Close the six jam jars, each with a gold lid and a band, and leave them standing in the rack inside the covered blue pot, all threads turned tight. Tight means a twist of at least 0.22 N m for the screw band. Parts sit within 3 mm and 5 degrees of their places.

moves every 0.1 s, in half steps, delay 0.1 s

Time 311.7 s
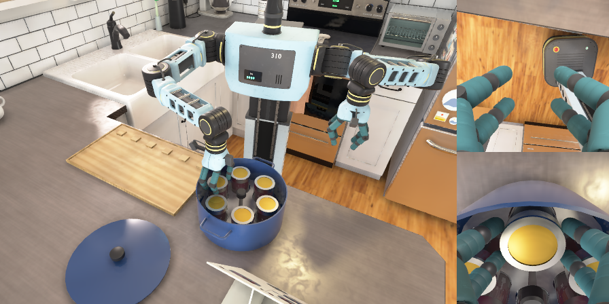C540 R492663410501600500550500587053t520466630i519535631m481536631r481464631e444606471 L589634427500600500406500534038t518527631i519473631m481473631r481527631e654596464

R498456502
R499432504
R499424504t499499500i500501500
R499432504500500502500
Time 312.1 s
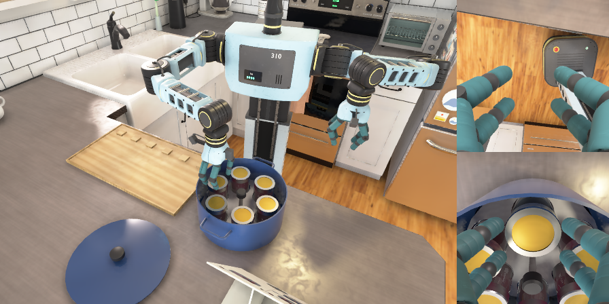C540 R493654410501600499550500587053t520466630i519535631m481536631r481464631e444602470 L589634427500600500406500534038t518527631i519473631m481473631r481527631e654596464

R498450502t499499501
R498472502t500499501
Rt500499501
hold
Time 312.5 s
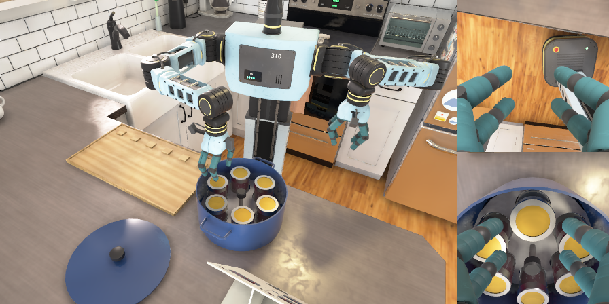C540 R493648410500600500550500587055t519464631i519535631m481536631r481464631e444600470 L589634427500600500406500534038t518527631i519473631m481473631r481527631e654596464

hold
hold
B500500503
B499499512
B498499524
